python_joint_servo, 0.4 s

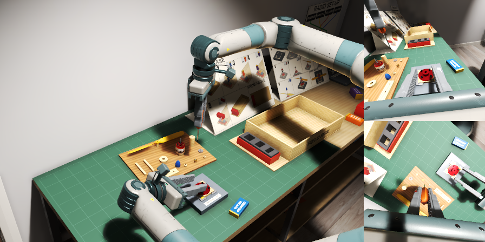R joints 88 46 -88 103 -91 91 -119, 605 -259 195, 0 0 -100, 7 100 0, 17. L joints 41 5 -35 64 -85 94 -85, 558 -97 71, -47 -80 -37, -86 51 0, 45. Torso joints 748. Base. Camera 392 681 835, 23 -80 -56, -95 -31 5
right.servo_j([1.537, 0.799, -1.539, 1.802, -1.593, 1.585, -2.071])
right.gripper.move(0.017)
left.servo_j([0.722, 0.091, -0.617, 1.113, -1.490, 1.645, -1.475])
left.gripper.move(0.045)
torso.move(0.748)
base.move(0.000, 0.000, 0.000)

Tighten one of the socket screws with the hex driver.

right.servo_j([1.533, 0.741, -1.535, 1.913, -1.586, 1.590, -2.269])
right.gripper.move(0.000)
left.servo_j([0.722, 0.090, -0.618, 1.113, -1.490, 1.644, -1.475])
